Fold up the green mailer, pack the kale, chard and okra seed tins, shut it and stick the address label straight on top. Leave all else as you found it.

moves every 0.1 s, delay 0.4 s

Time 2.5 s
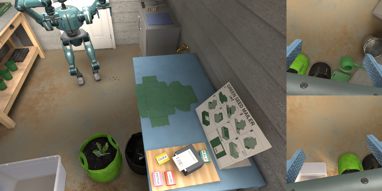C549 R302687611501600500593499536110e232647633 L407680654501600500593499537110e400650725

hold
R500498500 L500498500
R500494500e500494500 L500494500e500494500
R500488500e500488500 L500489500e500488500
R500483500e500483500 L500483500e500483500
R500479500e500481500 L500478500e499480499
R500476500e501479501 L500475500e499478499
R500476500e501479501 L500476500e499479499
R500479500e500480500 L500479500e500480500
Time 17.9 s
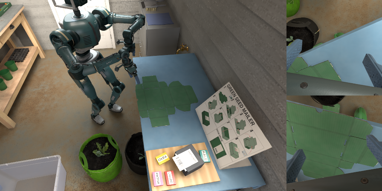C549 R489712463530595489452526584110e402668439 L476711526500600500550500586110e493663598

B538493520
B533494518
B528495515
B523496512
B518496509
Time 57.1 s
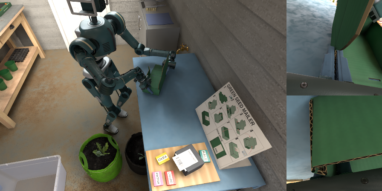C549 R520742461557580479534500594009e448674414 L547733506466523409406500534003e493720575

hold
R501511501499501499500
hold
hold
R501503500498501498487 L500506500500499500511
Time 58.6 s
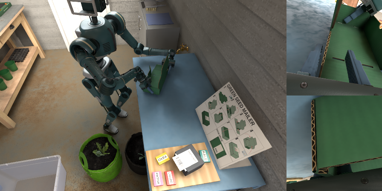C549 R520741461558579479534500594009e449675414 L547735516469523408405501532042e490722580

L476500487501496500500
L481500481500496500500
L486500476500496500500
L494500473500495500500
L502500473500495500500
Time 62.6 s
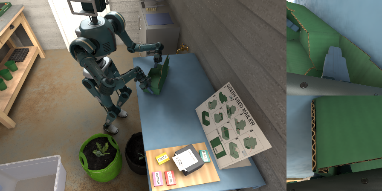C549 R520741461558579479535500594009e448675414 L526739522479562425516578560000e473730598

L480501491502507499500
L487501496
L497501501
L514500509498495501500
L527499519497490502500
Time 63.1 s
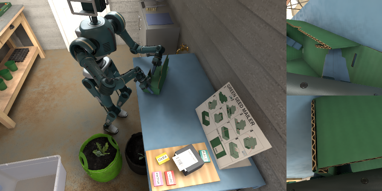C549 R520741461558579479533500594009e448675414 L519738511468568434530573561000e480728590

L526499529496489502500
L522499537497490502500
L522497542501495500500
L526495546504499498500e512489519
R500500500503500499500 L528494547505501498500e517485519
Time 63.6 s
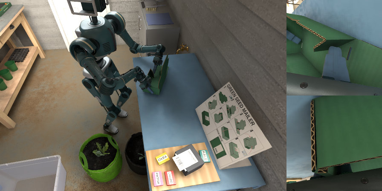C549 R520741461558579479534500594009e448675414 L524738516473566430524576561000e479728592

R499499499505500499500 L526496546505502499500e518478527
R499499499505500498500 L523502546504501499500e513478528
R500500500505500498500 L519510544503501499500
R500500499505500498500 L511518527
R499499499505500498500 L504524509
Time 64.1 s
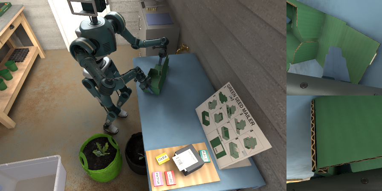C549 R520741461558579481534498594009e448675413 L537736540478568430521573565000e482723604

R499500499503500499500 L500523500
L500517500
L500510500
L500511500
hold
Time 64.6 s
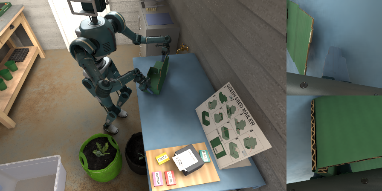C549 R520741461561578487534489593009e443676410 L544742555477571433523571567000e485717612

hold
hold
hold
R502500500
R503500500e502496500
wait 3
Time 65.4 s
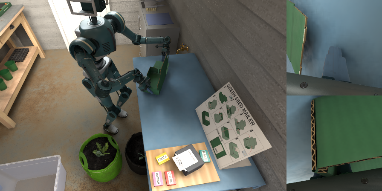C549 R520741461561578488534488593009e443676410 L544744555477570432523572566000e485718612

L499503487502500500500
L498496474502501500500
L495487467
L492478474
R499500501498500501500 L492472481
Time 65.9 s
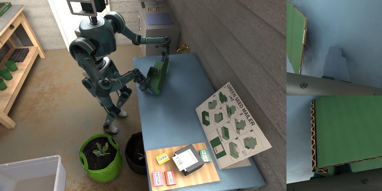C549 R520741461561578488534488593009e444675410 L544744555477570432523572566000e485718612

R501500505496500501500 L492468481499501500510
R502500505496499501500 L491468477499501500507e511492497
R501500504496499501500 L490471474500501500515e512491497
R501501504495499501500 L488476470
R500502503495499502500 L488482467499500500530
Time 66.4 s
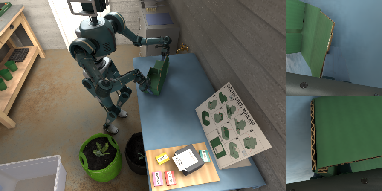C549 R520741460560579487534490593009e444675411 L542738544477571434523570567000e487718607

R500502501496499501500 L488490466500499499500
L489496467501498497525
R500501500499500500500 L493503472504495493500
L498509478507492488516
R500501500 L500514481509491484500
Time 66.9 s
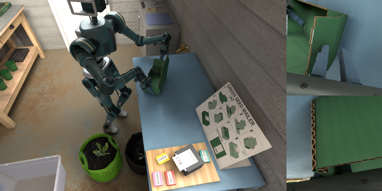C549 R521742461558579479534500594009e449674414 L537723530476571434524570567020e493716602

L500516482510491483506
L501517485511491482500
L502518487512493481495
L504517491514494480500
L505515496516495480490
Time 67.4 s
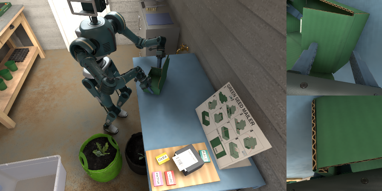C549 R521742461557579478534502594009e450674415 L533725514497580440528558576059e493718596

L505516498518498483500
L503517498519499486491
R501500502 L503516500518500490500
L501515500514501494492
L501513502509500498500
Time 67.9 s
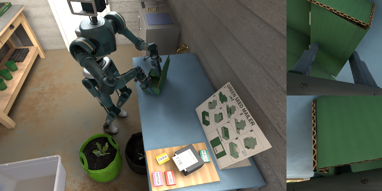C549 R520742461556580477535502594009e450674415 L535733509535587465533524591053e493719591

L499511500503500500490
L499509501500500501500
L499509500498501502490
L499509501497500503500
L499508501496500503490
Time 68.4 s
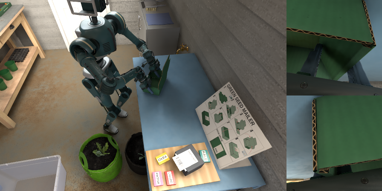C549 R520742461556580477535502594009e450674415 L537739510551586491533491594041e496717584

L500506502496500503490
L501506503496500501490
L504505502495499495500
L506505501495499489500
L506509500498499491500
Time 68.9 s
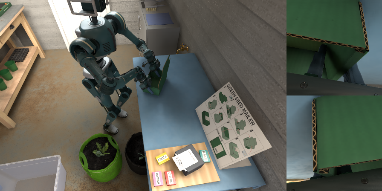C549 R520742461556580477535502594009e450674414 L537740511549586486534496594027e495718588

L505513501500499496492
L504514501
hold
hold
L504510502
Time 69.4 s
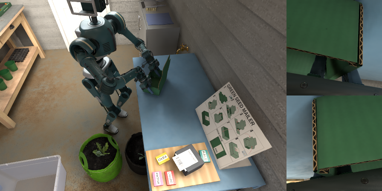C549 R520742461555580477535502593009e450674415 L538740511558579478535501594024e492719593

L504506502
L504503502502499502504
L504500502
L503499501
hold
L502505500
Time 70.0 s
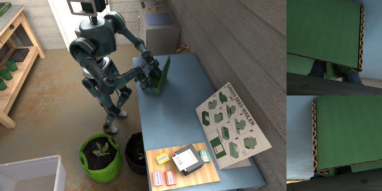C549 R520742461555580477536502593009e450674415 L538740511559578477534501594023e491720593

L502509501
L501511501
L501514501
hold
hold
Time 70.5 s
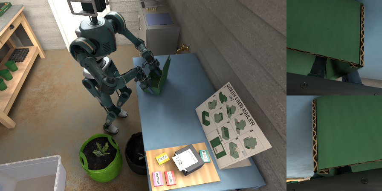C549 R521742461557579477536502593009e450674415 L539740511558578478534501594023e492720593

hold
L501512502
L501511502502499502490
hold
hold
hold
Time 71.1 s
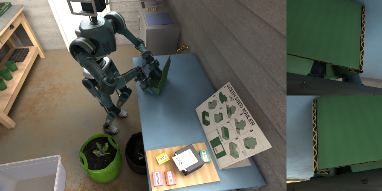C549 R520742461555580477536502593009e450674415 L539740511559577478534501594023e491720593

hold
hold
hold
L501514502
L501517501
L501518502
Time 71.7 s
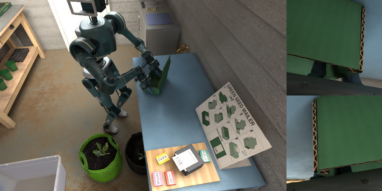C549 R520742461555580477536502593009e450674415 L539740511559577478534501594023e491720593

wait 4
L501513502503499503504
L501508502503500503507
L501503502
L501498502
L501497501
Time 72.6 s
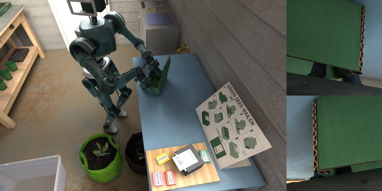C549 R520742461555580477536502593009e450674415 L539740511560577477534501594023e491720593

L501499500
L501504500
L501508500500499500500
L501509500e500499502
L501511501
